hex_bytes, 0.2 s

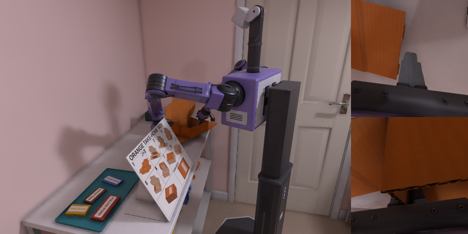R 135 646 1578, -45 86 23, -62 -11 -78, 6. L -112 602 1242, 7 99 10, -62 12 -77, 0. Base. Camera 671, -1 34 94, 100 4 0

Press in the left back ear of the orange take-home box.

800800800800800800FFF80680A8008088087F6FFF800800800
